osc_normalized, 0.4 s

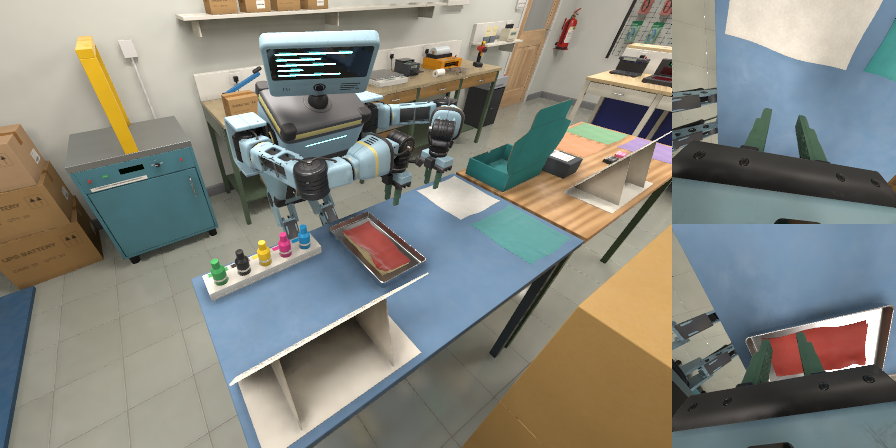R 402 122 137, -1 -1 -100, 100 -1 -1, 34. L 402 320 138, 0 0 -100, 100 1 0, 34. Base. Camera 1049 -517 740, -66 41 -63, 53 85 -1

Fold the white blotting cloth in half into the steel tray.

[0.000, 0.000, 0.000, 0.000, 0.000, 0.000, 0.38, 0.000, 0.000, 0.000, 0.000, 0.000, 0.000, 0.38, -0.001, 0.076, 0.000]
